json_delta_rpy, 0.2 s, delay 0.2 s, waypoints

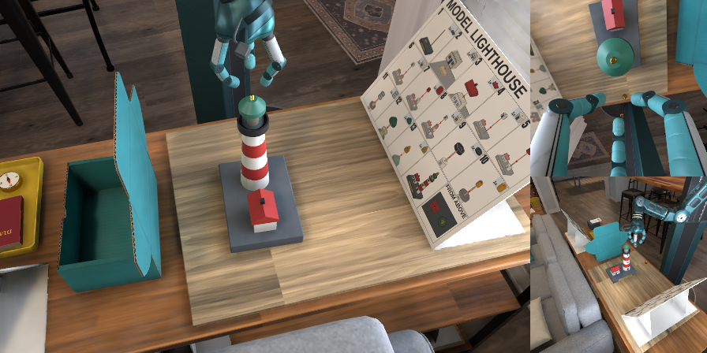R 130 -435 258, 4 2 -100, -98 22 -3, 43, tips 0 -30 152, 26 15 151, -25 15 152. Base. Camera 343 -1026 792, -18 57 -80, 96 29 -1

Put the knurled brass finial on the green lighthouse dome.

{"arm": {"position": {"x": -30.6, "y": 56.5, "z": -78.1}, "rotation": {"roll": -0.4, "pitch": 0.7, "yaw": -4.3}, "grip": 0.14, "thumb": {"thumb_x": 0.0, "thumb_y": 14.3, "thumb_z": -3.9}, "index": {"index_x": -16.5, "index_y": -9.4, "index_z": -5.7}, "middle": {"middle_x": 16.6, "middle_y": -9.5, "middle_z": -5.7}}, "base": {"forward": -0.3, "left": 0.0, "turn_left": -0.1}}
